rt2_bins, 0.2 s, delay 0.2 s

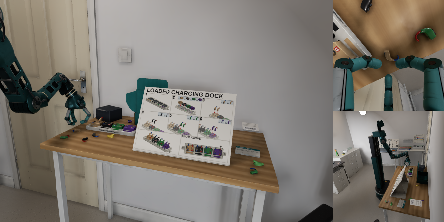R 515 49 38, 0 0 -100, -50 87 0, 34, tips 0 -25 137, 22 13 137, -22 13 137. Base. Camera -416 -767 446, 91 31 -27, 33 -94 3

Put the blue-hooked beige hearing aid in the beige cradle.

0 127 125 120 128 128 130 197 128 128 128 128 128 128 128 128 128 128 128 128
